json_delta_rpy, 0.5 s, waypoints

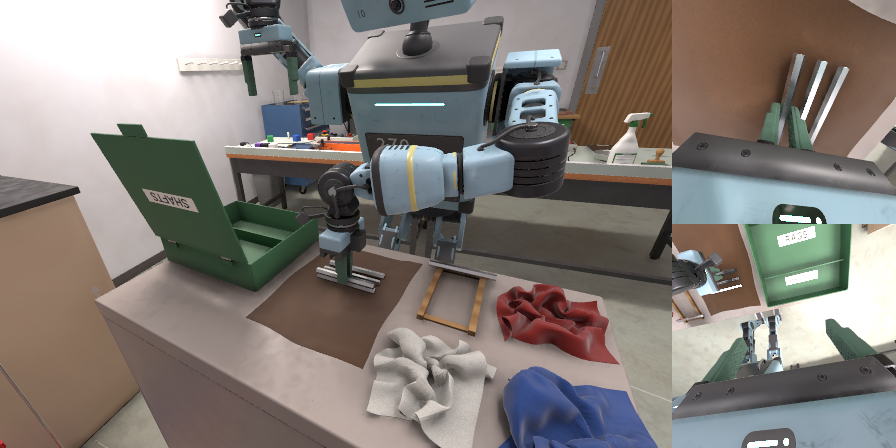R 338 -268 396, 0 0 -100, 0 -100 0, 110. L 462 -34 27, 0 0 -100, -100 1 0, 13. Base. Camera 946 226 420, -78 -44 -44, -47 88 -5

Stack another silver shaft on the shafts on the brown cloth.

{"right": {"position": {"x": -0.1, "y": 0.0, "z": 0.0}}, "left": {"position": {"x": -0.9, "y": 0.5, "z": -1.4}, "rotation": {"roll": 0.2, "pitch": 0.0, "yaw": 0.1}, "grip": 0.26}}
